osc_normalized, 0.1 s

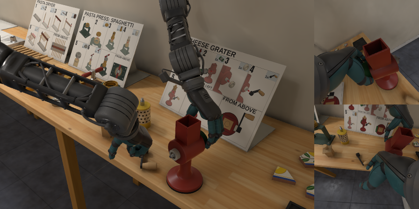R 377 -186 122, -40 -20 -89, 16 94 -29, 32, tips 15 14 124, 15 79 126, 6 43 74, -10 40 66. L 482 -1 130, -1 -17 -98, -100 -2 1, 47, tips 15 -15 124, 21 -82 126, 4 -72 124, -12 -74 122. Camera 865 -547 637, -61 60 -52, 71 71 0

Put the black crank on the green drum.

[-0.037, 0.066, -0.021, 0.054, -0.061, 0.151, 0.33, 0.000, 0.000, 0.000, 0.000, 0.000, 0.000, 0.000, 0.000, 0.000, 0.000, 0.000, 0.000, 0.000, 0.000, 0.000, 0.000, 0.000, 0.000, 0.33, 0.000, 0.000, 0.000, 0.000, 0.000, 0.000, 0.000, 0.000, 0.000, 0.000, 0.000, 0.000]
